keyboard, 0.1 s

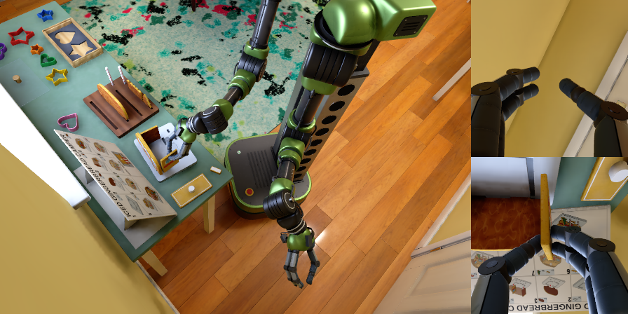R -166 1033 559, -48 76 -44, 69 2 -72, 3, tips 0 -13 145, 12 8 146, -12 8 146. L 268 959 115, 7 37 -93, 91 36 21, 24, tips 0 21 145, 12 -20 147, -12 -20 147. Base. Camera 1927, 6 88 47, 100 -7 0

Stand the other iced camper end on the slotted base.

R> a3 f7 w2 e1 x3 L> x1
